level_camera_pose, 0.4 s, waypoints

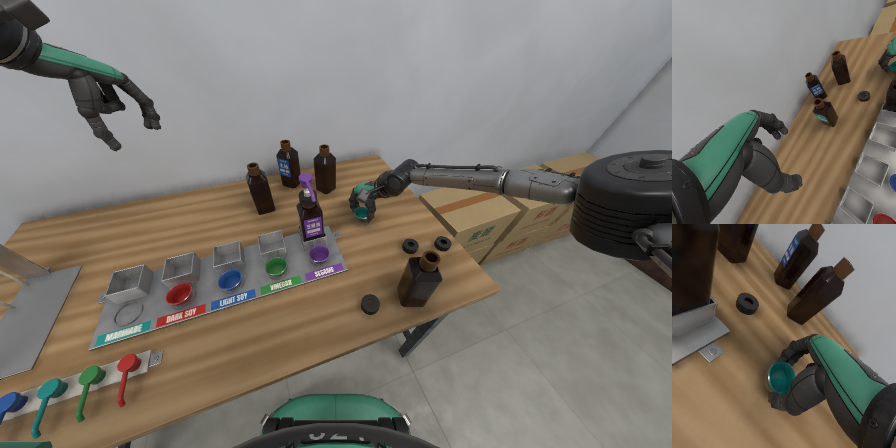R 82 495 504, 0 100 0, -57 0 82, 44, tips 15 15 124, 24 74 126, 7 75 125, -10 40 61, -21 40 55. L -366 184 397, -1 100 0, -21 0 -98, 67, tips 15 -6 125, 24 -87 125, 6 -88 125, -10 -40 66, -21 -39 60. Base. Head 0 41. Camera 517, 0 74 68, 100 0 0
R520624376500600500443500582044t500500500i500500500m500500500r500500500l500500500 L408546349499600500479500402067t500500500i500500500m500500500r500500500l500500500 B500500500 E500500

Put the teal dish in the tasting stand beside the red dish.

R520611376500600500443500582029t500512499i499494499m500493499r500500497l500500498 L408546349499600500479500402066
